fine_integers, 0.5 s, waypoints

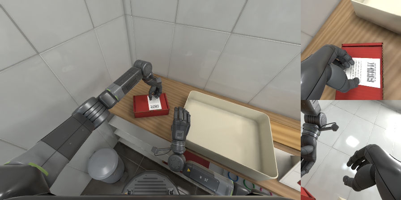R 402 -131 958, 98 -13 -15, 14 -2 99, 24, tips 15 27 124, 21 67 126, 4 66 126, -12 66 121, -27 69 109. L 550 -22 901, -27 15 -95, -60 75 29, 34, tips 15 -23 124, 21 -71 125, 4 -72 126, -13 -73 122, -28 -74 109. Base. Head 0 50. Camera 72 -2 1451, 64 0 -77, 0 -100 0
40230,-13056,95772,13856,12068,10444,2421,1512,2714,12412,2086,6668,12551,418,6604,12555,-1204,6621,12148,-2742,6864,10912,55034,-2209,90057,9921,-27383,-3516,3417,1504,-2252,12447,2118,-7120,12537,417,-7218,12608,-1270,-7258,12210,-2766,-7421,10901,0,0,0,8,8718

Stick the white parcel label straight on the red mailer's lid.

40121,-12971,95812,13832,12065,10433,2433,1495,2645,12462,2084,6673,12549,421,6667,12511,-1202,6638,12154,-2737,6882,10913,52509,-1283,88106,9913,-27363,-3519,3430,1513,-2229,12473,2126,-7223,12560,417,-7175,12520,-1270,-7148,12200,-2761,-7408,10900,-2,5,-1,11,8717
